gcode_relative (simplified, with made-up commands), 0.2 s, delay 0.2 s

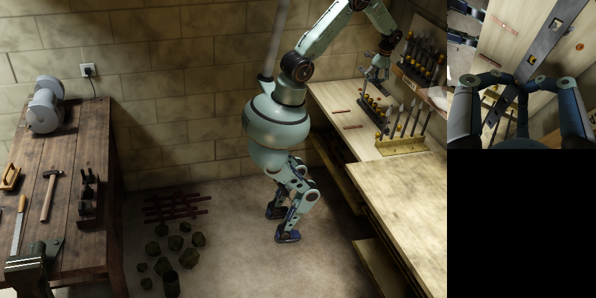R 442 98 904, -12 0 -99, 99 1 -12, 15, tips 0 -24 135, 8 8 127, -9 8 127. Base. Camera -709 -1612 1963, 16 77 -62, 98 -20 0

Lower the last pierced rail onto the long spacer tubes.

G91 G1 X4.3 Y-3.9 Z-8.4 A0.0 B0.0 C0.0 S0.1
